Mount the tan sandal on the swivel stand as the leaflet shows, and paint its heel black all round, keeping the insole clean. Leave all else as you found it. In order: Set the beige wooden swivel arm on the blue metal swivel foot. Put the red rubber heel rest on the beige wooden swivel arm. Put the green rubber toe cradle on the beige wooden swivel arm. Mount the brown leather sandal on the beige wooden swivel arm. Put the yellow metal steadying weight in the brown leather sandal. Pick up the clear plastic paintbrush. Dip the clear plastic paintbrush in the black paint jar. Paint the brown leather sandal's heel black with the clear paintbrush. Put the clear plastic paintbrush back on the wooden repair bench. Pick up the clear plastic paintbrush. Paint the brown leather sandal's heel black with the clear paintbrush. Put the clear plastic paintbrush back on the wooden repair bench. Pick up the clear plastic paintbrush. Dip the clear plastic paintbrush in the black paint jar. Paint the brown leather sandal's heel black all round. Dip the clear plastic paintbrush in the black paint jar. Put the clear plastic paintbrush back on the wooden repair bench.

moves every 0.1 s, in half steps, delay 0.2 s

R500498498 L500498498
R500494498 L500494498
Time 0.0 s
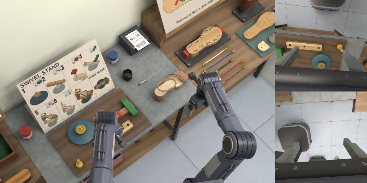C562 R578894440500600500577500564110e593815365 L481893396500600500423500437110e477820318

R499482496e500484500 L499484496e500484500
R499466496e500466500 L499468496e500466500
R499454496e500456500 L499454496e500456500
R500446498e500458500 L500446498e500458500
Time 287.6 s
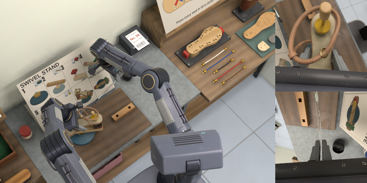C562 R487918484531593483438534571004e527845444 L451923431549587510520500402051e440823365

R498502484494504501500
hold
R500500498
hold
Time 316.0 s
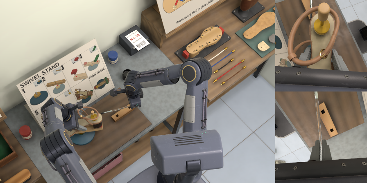C562 R505920455501600500470500595004e561811434 L451923431549587510519500402051e440823365

R440498556502462500500
R449498552500468502500
R460500544498476498500
R474500530488486490500
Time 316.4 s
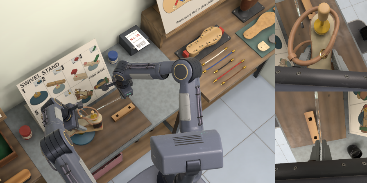C562 R493920467501600500445500584004e554820441 L451923431549587510519500402051e440823365

R486500514479496481500
R489502510472500476500
R489502508470500474500
R491500507470500474500
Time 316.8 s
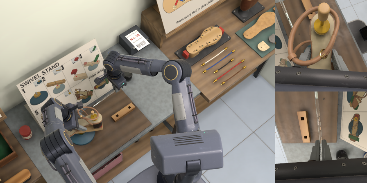C562 R487921474508599491436512576004e545830445 L451923431549587510519500402051e440823365

R493498505477500479500
R498498500488500490500
hold
R502498500500500498500
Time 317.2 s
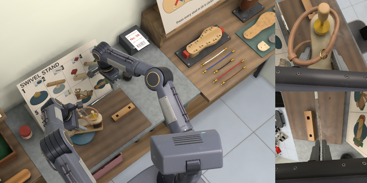C562 R485921476525592471441538571004e530846446 L451923431549587510519500402051e440823365

hold
hold
hold
R491496491503502506500
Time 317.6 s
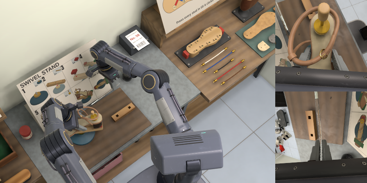C562 R484921477527591469441541570004e527849445 L451923431549587510519500402051e440823365

R477494483508504513500
R453488471516508524500
R431484460521510531500
R418480454526510537500e533442491
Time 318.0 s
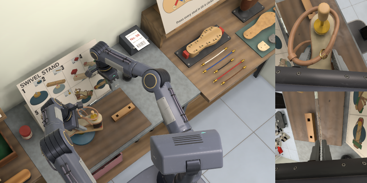C562 R482921475523593471441536572004e529846445 L451923431549587510519500402051e440823365

R422482455524510537500
R440486466519508530500
R463490479511506519500
R482494491
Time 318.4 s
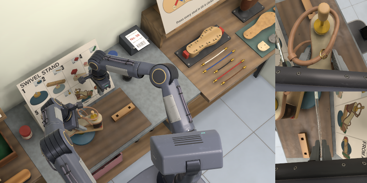C562 R467917467498599487441509580004e536833443 L451923431549587510519500402051e440823365

hold
hold
R502500498
hold
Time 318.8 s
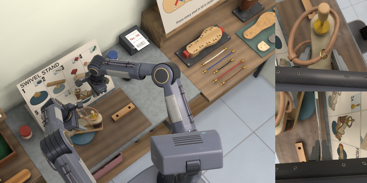C562 R461916464489599492442500582004e537830442 L451923431549587510519500402051e440823365

hold
R519498493502506500500
R542498484502512498500
R571494473501520496500
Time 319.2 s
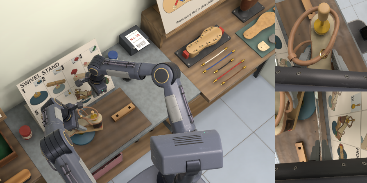C562 R462916464489599492442500582004e537831442 L451923431549587510519500402051e440823365

R592494464501526494500
R609494459501532494500
R616494452501534492500
R610494453501534492500
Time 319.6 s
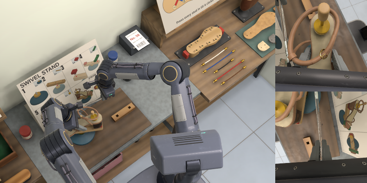C562 R475916460491599495454500589004e546821440 L451923431549587510519500402051e440823365

R606494450501534492500
R608494449503536491500
R605494446503538491500
R583494445501542496500
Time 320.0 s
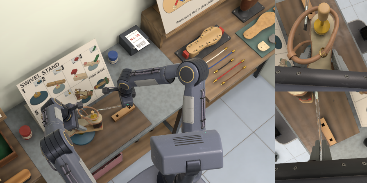C562 R498915450495600498478501598004e560808431 L451923431549587510519500402051e440823365

R556496445502544502500
R517498449505548507500
R487498451508552513500e494482473
R467498454508552515500
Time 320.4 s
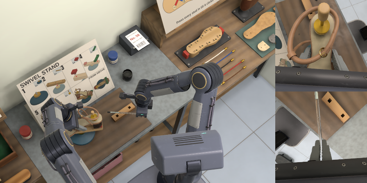C562 R516914438497600501509499600004e568798420 L451923431549587510519500402051e440823365

R459500456508552515500
R450500461509554517500
R444500464509554517500
R441500468509552517500
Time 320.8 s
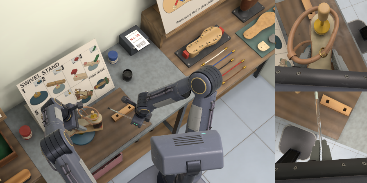C562 R511914429489599510545496589004e564794414 L451923431549587510519500402051e440823365

R442500474508548515500
R453498483506538513500
R468498489503526510500
R485498494503514506500
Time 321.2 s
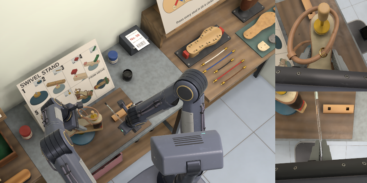C562 R498915423484596521575498566004e550792408 L451923431549587510519500402051e440823365

hold
hold
hold
R517500516499492492500
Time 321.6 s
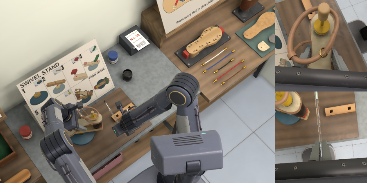C562 R494914422482595525582500557004e545792405 L451923431549587510519500402051e440823365

R536498537501482482500
R554496563502472473500
R566494579503462467500
R571490595503456463500
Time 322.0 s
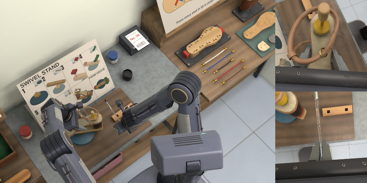C562 R497914425487596524579495562004e548792407 L451923431549587510519500402051e440823366

R570486603504452459500
R561482608504452457500
R553480607504452459500
R545478611504452459500
